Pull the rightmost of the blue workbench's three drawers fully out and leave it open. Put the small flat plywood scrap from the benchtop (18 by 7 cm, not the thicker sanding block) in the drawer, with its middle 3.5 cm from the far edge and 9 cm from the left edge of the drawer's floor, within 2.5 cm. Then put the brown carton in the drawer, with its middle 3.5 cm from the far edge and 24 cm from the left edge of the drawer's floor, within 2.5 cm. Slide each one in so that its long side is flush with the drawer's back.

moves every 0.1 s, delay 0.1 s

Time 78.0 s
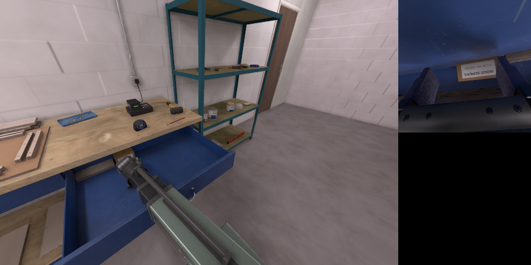C531 R407641389463567565413500451094e443608341

R500480500e500481500
R500475500e501479499
R500472500e501478498
R500473500e501479499
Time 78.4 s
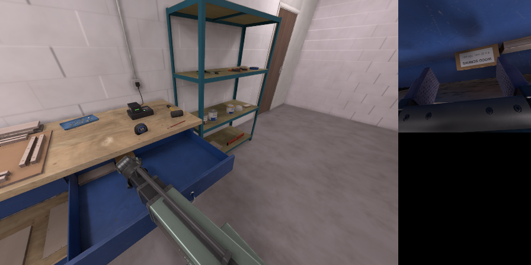C531 R407640389463566566413500451094e444607341

R500476500498500499500e500479500
R500475500e500479500
R500475500e500479500
R500474500e500479499
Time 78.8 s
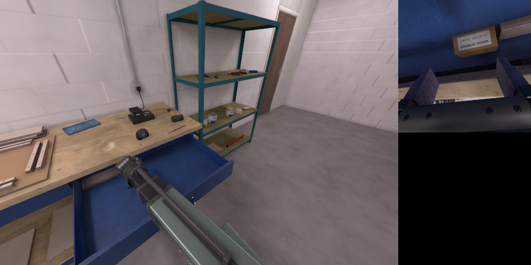C531 R407640389463566566413500451094e444608341

R500475500e500479500
R500475500e500479500
R500474500e500479499
R500474500e500479499
